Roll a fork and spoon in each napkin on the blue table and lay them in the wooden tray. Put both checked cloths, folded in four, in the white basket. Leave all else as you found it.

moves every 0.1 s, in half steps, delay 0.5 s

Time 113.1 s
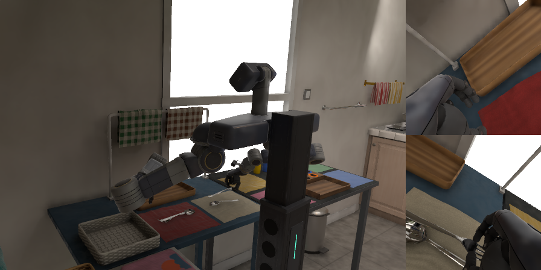C512 R543662649489599493446500584009t518530607i518563608m506545566r490542558l478541553e642606638 L443654595500600500560500420039t514481624i524427625m506426625r490460566l479461560e444607495

R502522496502500496500
R500516497503500494500
R500514500504500496500
R501510499504500496500
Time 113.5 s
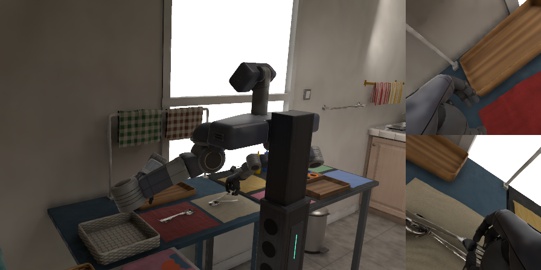C512 R543669649492600495446500584009t517530607i518563608m506545566r490542558l478541553e640611637 L443654595500600500560500420039t514481624i524427625m506426625r490460566l479461560e444607495

R501506499
R501504499500500497500
hold
hold
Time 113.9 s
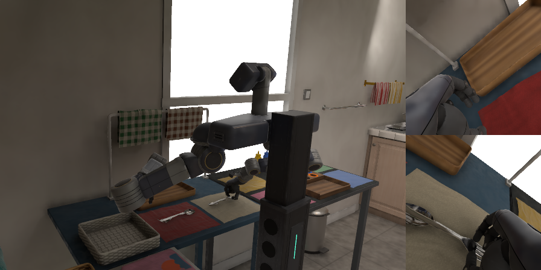C512 R543674648495600497446500584009t517530606i518564609m506545566r490542558l478541553e639614637 L443654595500600500560500420039t514481624i524427625m506426625r490460566l479461560e444607495

hold
Rt500503499i501494497
hold
hold
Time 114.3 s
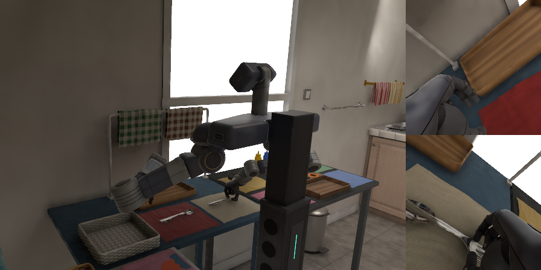C512 R543675648497600498446500584009t517530606i517564609m506545566r490542558l478541553e638615638 L443654595500600500560500420039t514481624i524427625m506426625r490460566l479461560e444607495

R503502500
hold
hold
hold
R500500500
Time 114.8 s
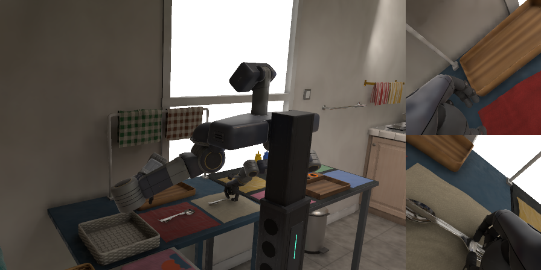C512 R543675648497600498446500584009t517530606i518564608m506545566r490542558l478541553e638615638 L443654595500600500560500420039t514481624i524427625m506426625r490460566l479461560e444607495

R500502500t500502499i501496498
R501502499t500501500i500498500
Rt500499500i500501500
R501500499t500498500i500502500
Rt500496500i500504500
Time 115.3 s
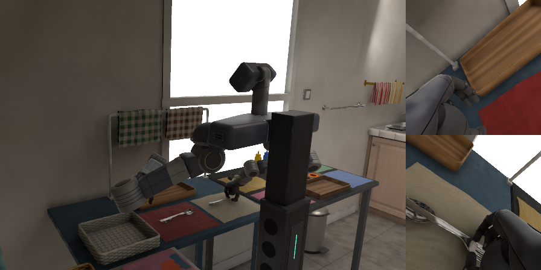C512 R544676648497600498446500584009t517530607i518563608m506545566r490542558l478541553e638615638 L443654595500600500560500420039t514481624i524427625m506426625r490460566l479461560e444607495

Rt499495500i499505500
Rt499493501i499509500m500499504r500500502l500499502
Rt499495500i499507499m500499505l500499504
Rm500500506r501497504
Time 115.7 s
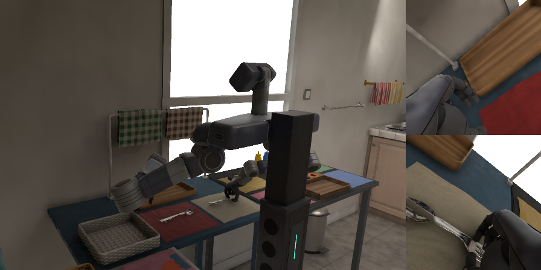C512 R544676648497600498446500584010t517529607i518564608m506545566r490542558l478541553e638615637 L443654595500600500560500420039t514481624i524427625m506426625r490460566l479461560e444607495

Rt500499499i500501500m500500505r500498504l500500503
Rr500499504
Rr500501503l501500502
Rr500500502
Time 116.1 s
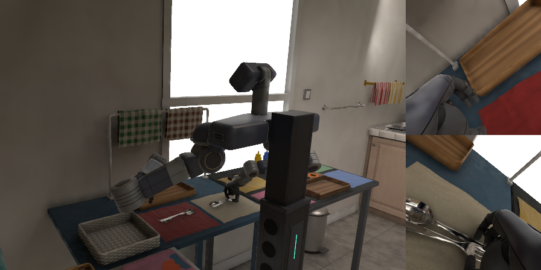C512 R544676649497600498446500584018t517524607i517569608m506544566r490542559l478541553e638615638 L443654595500600500560500420039t514481624i524427625m506426625r490460566l479461560e444607495

Rr500500502
Rr500500501l500499501
R501498499
R501490499
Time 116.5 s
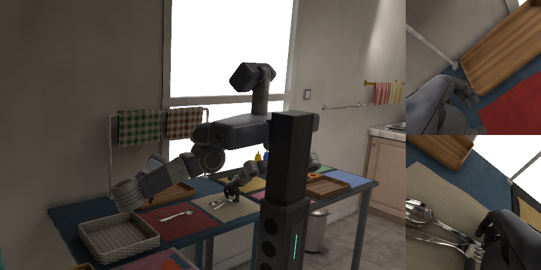C512 R544676649497600498446500584023t516521606i517574608m506544573r490540564l478540557e638615638 L443654595500600500560500420039t514481624i524427625m506426625r490460566l479461560e444607495

R501482499
R500470500e499486511
R500462500e499482514
R501460501e501484513
R501460504e499486511
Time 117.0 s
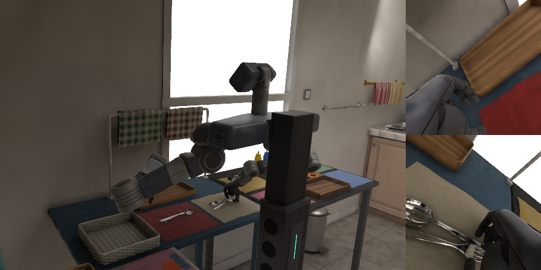C512 R544675649497600498446500584023t517521606i517574608m506544574r490540566l478539559e638615638 L443654595500600500560500420039t514481624i524427625m506426625r490460566l479461560e444607495

R502464511e501480513
R503468521501498499500e504476513
R503470533501496499500e504470513
R505472541501494499500e506460513
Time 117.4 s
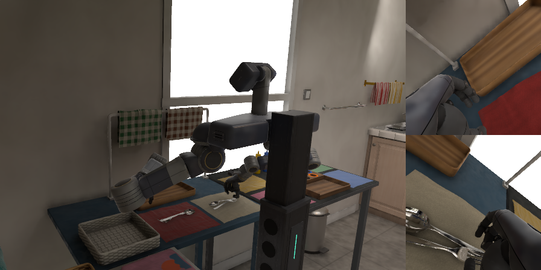C512 R544669649497600498446500584023t517521606i517574608m506544574r490540566l478539559e638612639 L443654595500600500560500420039t514481624i524427625m506426625r490460566l479461560e444607495

R506474546503494497500
R505476544503494497500
R504482534501494499500
R503488524
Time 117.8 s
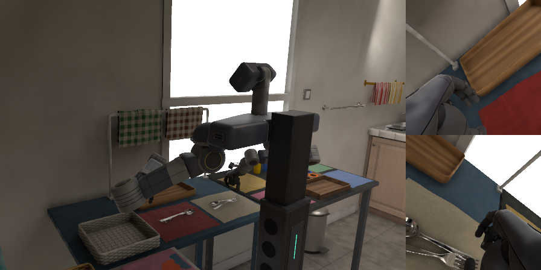C512 R544662653498600498445500583023t517521606i517574608m506544574r490540566l478539559e638608642 L443654595500600500560500420039t514481624i524427625m506426625r490460566l479461560e444607495

R502492511
hold
hold
R501500499
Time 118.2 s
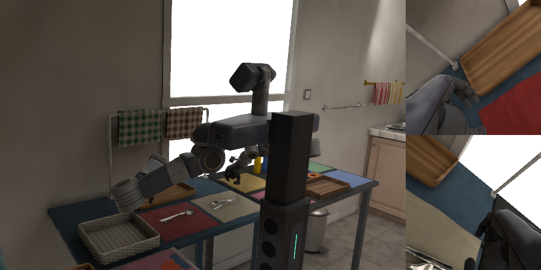C512 R545656662500600500441500581023t517521606i517574608m506544574r490540566l478539559e640600645 L443654595500600500560500420039t514481624i524427625m506426625r490460566l479461560e444607495

B499500499
B491501496
B476502489
B461503481
B452505477
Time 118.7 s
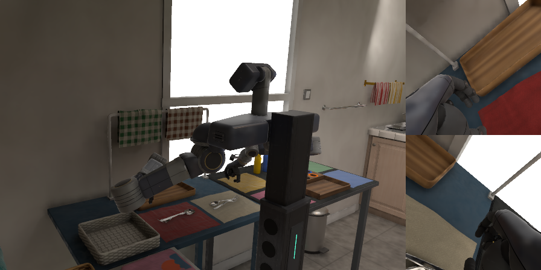C512 R545655665500600500440500580023t517521606i517574608m506544574r490540566l478539559e640597645 L443654595500600500560500420039t514481624i524427625m506426625r490460566l479461560e444607495

B449505476
B454504478
B466503483
B483502491
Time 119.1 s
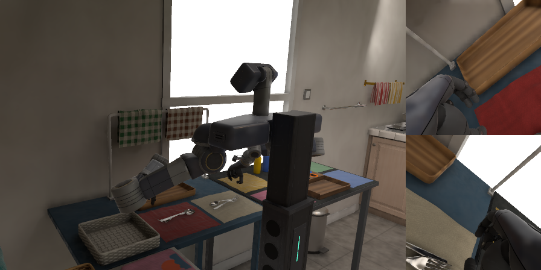C512 R554656659500600499443501582023t517521606i517574608m506544574r490540566l478539559e649597634 L449655592500600500557500418039t514481624i524427625m506426625r490460566l479461560e448607491

hold
hold
hold
hold
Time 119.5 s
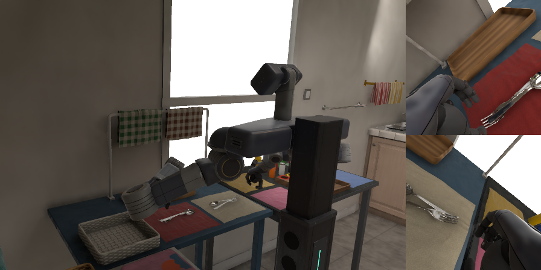C512 R573655642500600500448500585023t517521606i517574608m506544574r490540566l478539559e664597616 L465653582500600501552501415039t514481624i524427625m506426625r490460566l479461560e455607484

hold
hold
hold
hold
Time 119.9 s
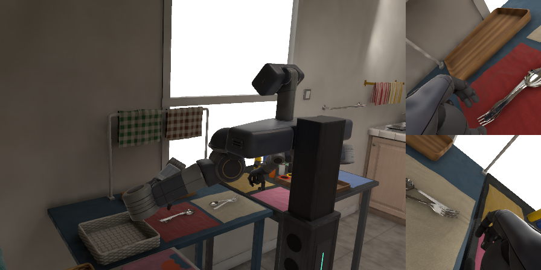C512 R574656642500600499449501586023t517521606i517574608m506544574r490540566l478539559e667597612 L465655583500600500551500414039t514481624i524427625m506426625r490460566l479461560e456607483

hold
hold
Rt500499502i500501503m500500502
Rt501494509i500508511m499501514
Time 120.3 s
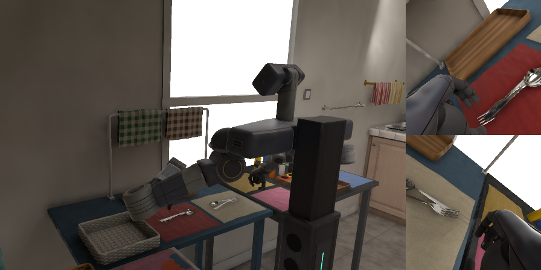C512 R575655641500600500449500586023t517521606i517574608m506544574r490540566l478539559e667597612 L466654582500600501551501414039t514481624i524427625m506426625r490460566l479461560e456607483

Rt503483516i501521516m498512534
Rt501473515i505527513m499542547
Rt498474508i506519506m501555536
Ri506508501m502550517
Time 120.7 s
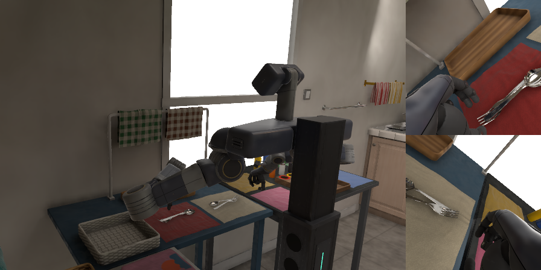C512 R574655641500600500449500586023t517521606i517574608m506544574r490540566l478539559e667597612 L465654582500600500551500414039t514481624i524427625m506426625r490460566l479461560e456607483

Rt497493499i503504499m502528502
hold
Rm500504500
Rt500502500i500499500m500499500 Li500499501
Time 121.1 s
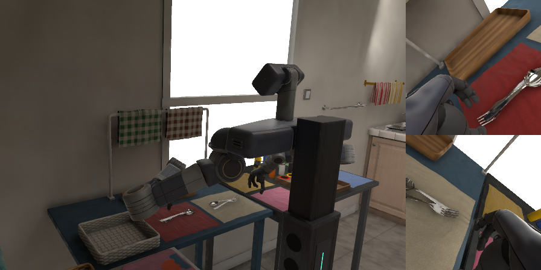C512 R574655641500600500449500586069t518499624i519600625m504566618r490540566l478539559e667597612 L465654582500600500551500414039t514481624i524427625m506426625r490460566l479461560e456607483

R496500499t500507502i500496502m500496501 L499500499i500500501
R490500496t500504501i500498501m500497500 L497500500i500499500
R478500494500498500500t500505501i500497501m500499500 L495500503t501499500i500501500
R467500495500496500500t500510502i500495501m500497500r500500499l501500499 L490500505t501500500i500501500
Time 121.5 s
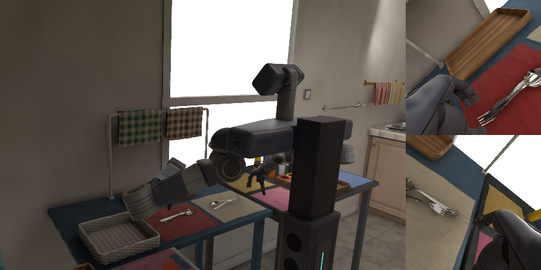C512 R574655641500600500449500586096t515488623i523605624m506605625r490540566l478539559e667597612 L465654582500600500551500414039t514481624i524427625m506426625r490460566l479461560e456607483

R454500494501496501500t500502500i500496500m500496500r499500500l501500500 L486502506t500499500m500501500
R446502492501496501500t500503500m500496500r500500501 L485502508501502501500t500500501
R439502491500494500500t500500499i501498499m500496500r500500501e439518550 L482502508t500495499i499503499m500503499l500500499
R431502490500492500500t500502500i501497500m500496500e431512553 L481502510500502500500t500499500i500501500m500501500l500499500
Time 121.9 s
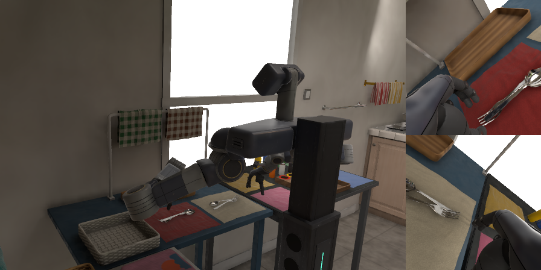C512 R573655641500600500449500586095t515493624i523603625m506603626r490540566l478539559e666598613 L465654582500600500551500414039t514481624i524426625m506426625r490460566l479461560e456607483

R426504487501492501500t500503500i500496500m500495500 L479504511500502500500l500499500
R420504487501494501500t500503500i500495500m500495500 L477506511501502501500t500501500l500500501
R414504488501492501500m500495500 L475506513501502501500
R412504488501492501500t500502500i500496500m500495500e406510536 L475506513i500501500
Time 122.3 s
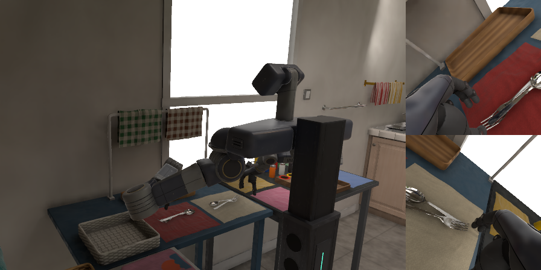C512 R560656639500600500445500584085t515498625i523598626m506598625r490540566l479539559e654603623 L461655584499600501551501414037t515479625i524427625m506428625r490460566l479461560e456607484

R412504488503492500500t500503500i500495500m500495500e407504532 L475506513501502501500
R410504487501492501500t500506500m500495500e405506522 L474506514
R410504487501492501500t500503500i500496500m500495500e409506515 L474506514501502501500t500499501m500501500
R412504488501492501500t500505500i500495500m500495500e413504508 L475506513
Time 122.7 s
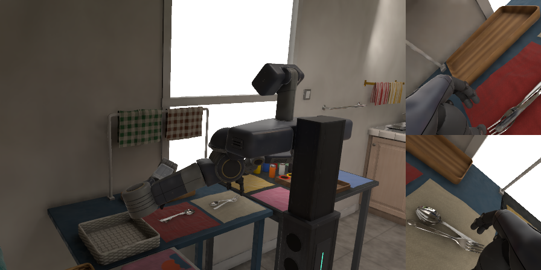C512 R542657637499600500440499580075t515502625i524592625m506592626r490540566l479539559e636607633 L456656587499600501549501413035t515478624i524428626m506428625r490460566l479461560e455606485

R414506488501492501500t500502500i500495500m500495500e417502503 L477506514501502501500t500496500i500503500m500502500l500500499
R417506488501492501500t500506500i500495500m500495500e421500499 L477508514t500499500i500501500m500501500
R421506489501492501500t500508500i500495500m500495500e427498494 L478508513501502501500
R426506490500492503500t500505500i500495500m500495500e433496491 L479508511l501500500
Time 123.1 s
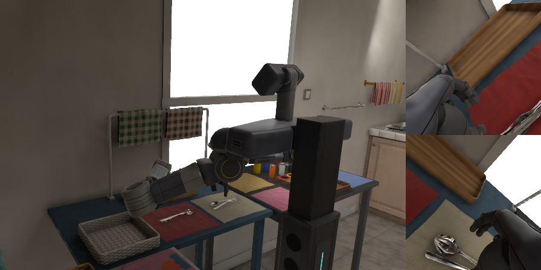C512 R525658635499600501436499577067t515506625i524587625m506587626r490540566l479539559e620608638 L451658590499600501548502413035t515478624i524429626m506428625r490460566l478461560e455606487

R434506492500494503500t500503500i500495500m500495500 L484508509500502500500
R443506492501496501500t500503500i500495500m500494500 L486508509500502500500m500501500
R452506494501496501500t500504500i500495500 L486508509
R460506494501496501500t500507500i500495500m500494500 L491508508t500499500i500501500
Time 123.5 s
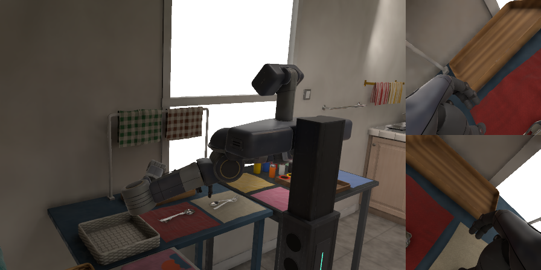C512 R503660632500600502431499572054t515511625i524581625m506580626r490540566l479539559e597608638 L444660594498600502547503412031t515476625i524430626m506430625r490460566l478461559e454606490

R471508496i500495500 L493508505
R483508498501498501500t500505500 L497510503
R492510500t500504499m500498499r500500499 L500512503
R497514500t500513497i499494499m500494498r500500498l500500498 L501512501501502501500e500502503
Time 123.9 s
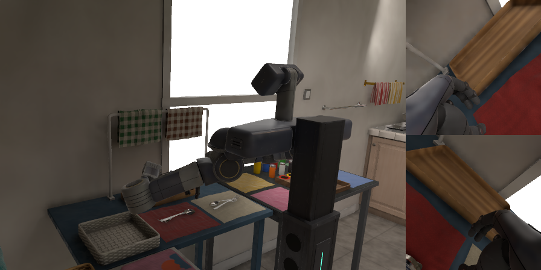C512 R490662631499600502428498570043t515516625i524575626m506574626r490540566l479539559e585608636 L440662596498600502546503411032t515477625i524430626m506430625r490460566l479461559e453606493

R500518500t500502500i500499500m501500500r500500499l500500501 L501516499e500502503
R500522500m500502500l500500501e497504497 L501520499
R500524500m500503501r500500501l500500501 L501522501
R500522500 L501520501
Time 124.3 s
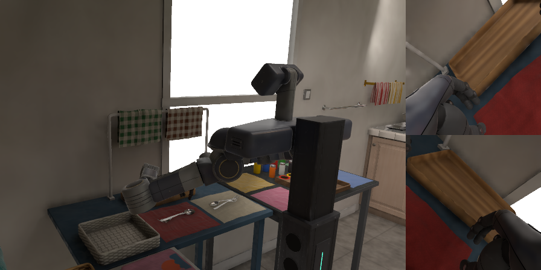C512 R485664630499600503427497568032t515522625i524570625m506569625r490540566l479539559e581608634 L439665597498600502546503411030t515476625i524431626m506430625r490460566l479461559e454607494

R501520499i500501500 L503518500
R501518499 L503516500
R503514500 L503512500
R501510501 L503508500
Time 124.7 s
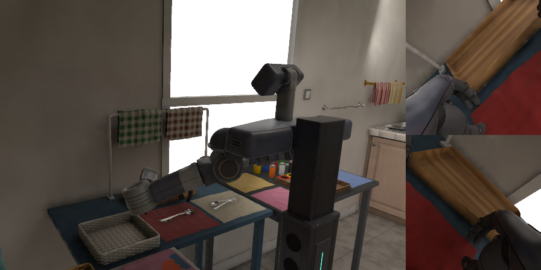C512 R484669631499600503427497568029t515525625i524569625m506569625r490540565l479539560e580610633 L439669597498600503545503411030t515476625i524431626m506430625r490460566l479461559e454609494

hold
hold
hold
R504502498t500504499i500499500m500499500 L503502497t500497500i500502500m500501500
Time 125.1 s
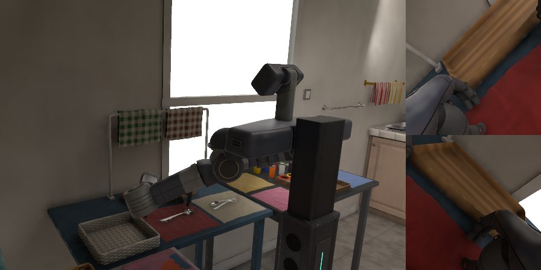C512 R484673630499600503427497568030t515524625i524569625m506569625r490540566l479539560e580612632 L438673597498600503545503411030t515476625i524431626m506430625r490460566l479461559e455611494

R507502495t501512498i500495499m500495499r500500499l500500499 L504502496t501489498i499506499m500505499r500499499l500500499
R507502495t502524493i499489497m500490496r500500497l501500497 L504502493t502477493i498512497m500511496r500500497l500500497
R507502495t502526491i499487496m499488495 L504502493t503473490i498514496m500513495
R507500495t503529487i498485495m499485494r500500497l501501497 L505500494t504471486i498516494m499515493r500500497
R508498494t502518491i499489496r500500497l501501497 L507498493t502482491i499511496m499510496r500500497l501499498
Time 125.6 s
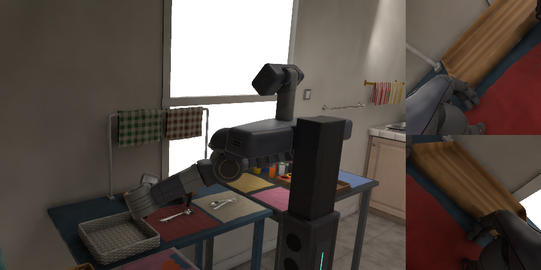C512 R484673630499600503427497568030t515524625i524569625m506569625r490540566l479539560e580612632 L439673597498600503545503411029t515475624i524431626m506431625r490460566l479461559e455611494

R508498494t498484507i501503503m501503505r500500503l500500503 L507496493t498515508i502497503m500496505r500500503l500500503
R507498495t498485508m501504505 L505498494t498515508m501495506
R507498495i500502502m501503504 L505498494t498513507i501499502m501497505
R508498497t499499502i500498501m500497501 L505498494t500499500i500501499m501500500l500500501
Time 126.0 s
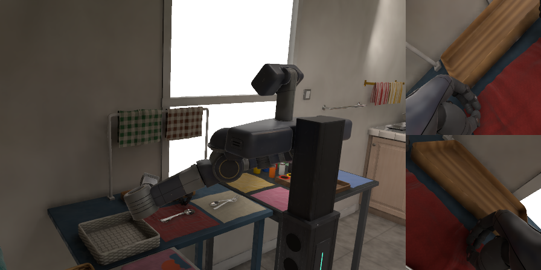C512 R485674630499600503427497568000t517548618i523558622m506558621r490540563l479539557e581613632 L439674596498600503545503411000t517453618i522443623m506442621r490460563l479461557e455612493

R508500497t500503500i500496500m500496500 L505500494t502481493i498510497m500509496r500499498l500500498
R507500495t500504500i500495500m500495500 L505500494t505467483i497517493m499516491r500500497
Ri500495500m500495500 Lt505467480i497518492m498517491l501500497
Rt500502501i500495500m500495500 Lt505472482r500500497l501499497
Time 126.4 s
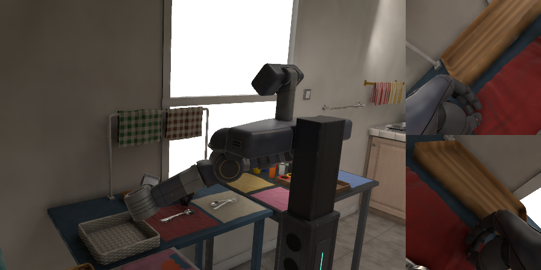C512 R486674629499600503427497568005t515539623i524560625m506558625r490540565l479539559e581613632 L440674595498600503545504411004t515461623i524441625m506442625r490460565l479461559e456612492

Rt500503501i500495500m500495500 Lt498507505i498501502m499501503r500500503l500500502
Rt500504500i500494499m500495499 Lt497508505i496499503
Rt500505499i500494499m500496499 Lm498500502
Rt501509496i499495498m499495497 L501500499t501487495i496509497m499508496r500499500l501500500
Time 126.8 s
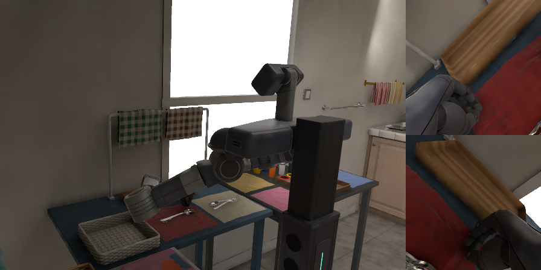C512 R487673628499600503427497568000t515542624i524556625m506553625r490540566l479539560e582613632 L440674594498600503545503411000t517450620i525446624m507448623r490460563l479461557e456612491

Rt503525489i496489495m498488493r500501498l500500498 Lt503472484i495517492m498515491r500500497l501500497
Rt505539479i494483491m497481488r500500497 Lt505464477i494521489m498519488
Rt505541476i494481490m497480487l501500497 Lr500500497
Rr500500497 L503498500t505468479r500500497l500500498
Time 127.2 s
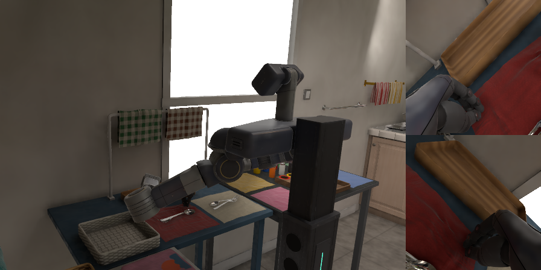C512 R487673628498600503427497568000t515543625i524551626m507550626r490540566l479539560e582613632 L441673594498600503545503411000t516454624i525447626m507448626r490460565l478461559e456612491

R503496500r500500497l501501497 L503496500l500500498
R504492498r500500497 L503492500r500500497l501499498
R504488498r500500497l500500498 L504486498r500500497l501499498
R504482496r500500497l500500498 L505482497l500499498
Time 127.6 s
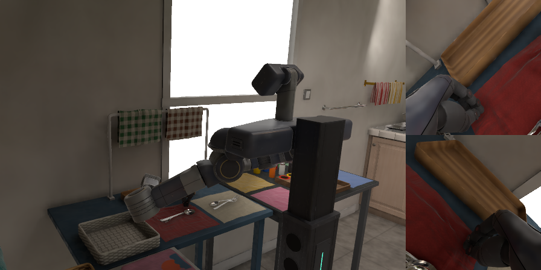C512 R487673628499600503427497568000t516547624i524550625m506548625r490540564l479539558e582613632 L440674594498600503545503411000t516450622i525449625m506450624r491460563l479461556e456612491

R504480496l500500498 L505480497r499499498l500500498
R503484497t500502499i499497499m500500499r500501498l500501498 L504482496t504474485i495515493m499513492r499499497l500500498
R504490498t500501499 L503488497t502482490i497511495m499509495l500499498
Rt499500499i500498500m499501500r499502500l500501500 Lt501490494i498507497m499505497r500499497l500499498
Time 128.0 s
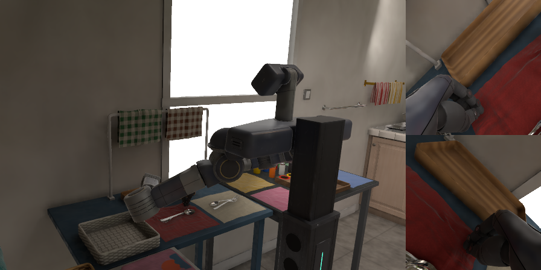C512 R487673628499600503427497568000t515548624i524550625m506547625r490540560l479540555e582613632 L440673594498600503545503411000t515450622i524450625m506451624r491460560l479460554e456612490

R503496500t499505497i499496499m499498499r499501499l500501499 Lt499498498i499503499m500502500l500499498
Rt500504497m499499499r499501498 Lt499508502i499498501m502496502r500499498l500499499
Rt499500499i500499499m500501500r500501500l501500500 Lt498508502i500498501m501496502r500498501l500499501
Rt500501499i500499499m500501500r500500503l501499502 Li500499501r500499503l500500503
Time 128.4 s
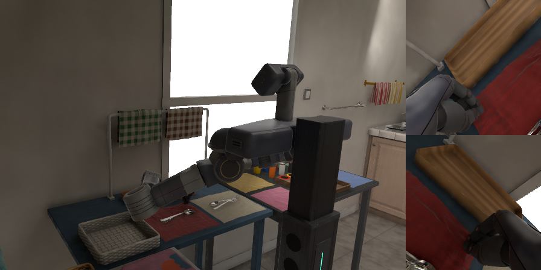C512 R487669627499600503427497568000t516546624i524552626m506549625r491541558l479540552e583612633 L441669593498600503545503411000t515450622i524449625m506451624r490459557l479460552e456610489

Rt500502499i500499499l500499503 Lm500497502r500500504l501501504
Rl500499502 L506498500r500501503
Rr500500501 Lt497507501i501500500m500496502r500501502l501501502
Lr500500502
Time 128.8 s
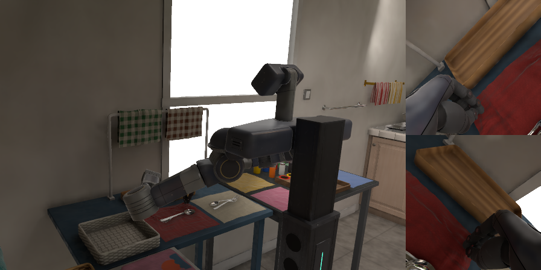C512 R487669627499600503427497568000t515544623i524551626m505549625r490542556l478541551e583612633 L441669593498600503545503411000t516448620i525449625m505453623r490458554l478458550e456610489

Lt496507501
Li500499500m499495503
Li501498501
R503496500t500500499i499500500m500501501r500499501l501500501 L503494500t496508502i502496501m499494503r500501501l500500501
